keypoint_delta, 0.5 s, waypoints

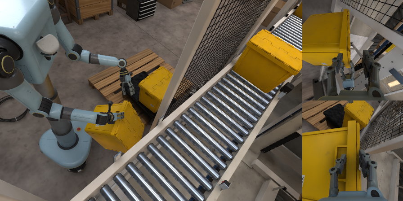R -11 1130 669, 46 68 58, 88 -43 -19, 38. L 34 1072 826, 32 76 -57, 82 -52 -24, 56. Camera 2077, 15 80 58, 98 -19 0

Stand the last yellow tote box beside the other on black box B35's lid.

R521517507514495497497503497 L498547433472496478466486479
